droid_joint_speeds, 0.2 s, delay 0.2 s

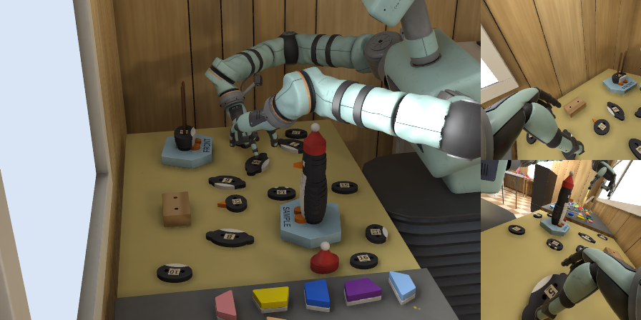R joints 81 65 -57 99 148 -86 -4, 486 -128 56, -42 4 -91, 12 99 -1, 56, tips 12 -8 104, 13 85 105, 5 37 62. L joints 144 100 -111 123 119 -49 65, 521 200 222, -6 -50 -86, -99 12 0, 47, tips 13 1 105, 13 -80 106, 5 -37 62. Torso joints 101. Base. Camera 625 1424 805, -6 -89 -45, -100 8 -2

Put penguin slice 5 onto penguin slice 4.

[-0.30, 0.41, 0.04, 0.50, -0.59, 1.08, 0.74, 0.30, 0.000, 0.000, 0.000, 0.000, 0.000, 0.000, 0.000, 0.000, 0.000, 0.00, 0.00, 0.00, 0.00, 0.00, 0.00, 0.00, 0.42, 0.000, 0.000, 0.000, 0.000, 0.000, 0.000, 0.000, 0.000, 0.000, 0.000, 0.000, 0.000, 0.00]
